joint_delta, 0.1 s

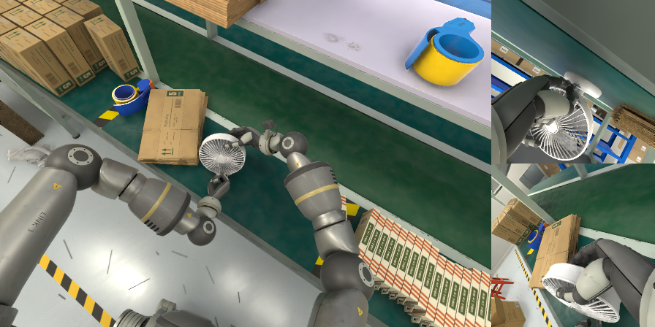R joints 89 22 -62 65 -71 52 -140, 748 46 145, -44 85 -30, 86 30 -41, 35, tips 14 13 104, 18 60 105, 3 60 105, -10 60 102, -23 58 92. L joints 106 19 -125 106 -5 -94 15, 677 74 58, 76 65 0, -59 69 41, 0, tips 28 -65 79, 24 -93 102, 4 -34 54, -8 -32 50, -19 -31 46. Torso joints 148. Camera 396 -92 710, 46 10 -88, 30 -95 5

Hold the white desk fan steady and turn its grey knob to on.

R500498498494500504499485t500537487i498483495m500492498r500496499l500498500 L505508493507497500505500t500499500i500501500m500500500r500500500l500500500
